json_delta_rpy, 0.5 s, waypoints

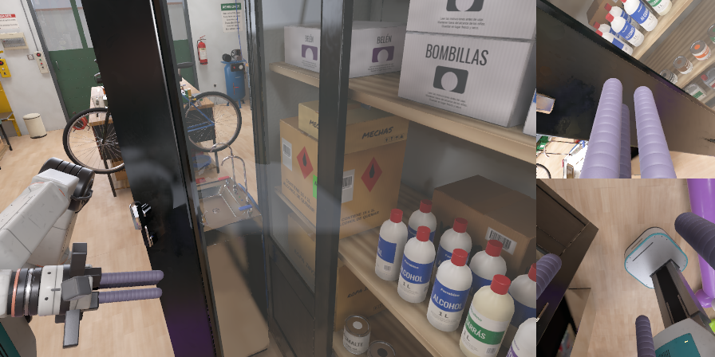R 614 -243 1323, 0 0 -100, 0 -100 0, 116. L 627 117 1487, 64 69 -35, 43 -69 -58, 16. Camera 969 -200 1889, -34 82 -46, 93 36 -5

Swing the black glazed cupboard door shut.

{"right": {"position": {"x": -0.2, "y": -0.2, "z": 0.1}, "rotation": {"roll": -0.1, "pitch": 0.1, "yaw": 0.0}}, "left": {"position": {"x": -1.5, "y": 56.3, "z": -1.2}, "rotation": {"roll": -0.7, "pitch": 0.2, "yaw": 0.0}}}
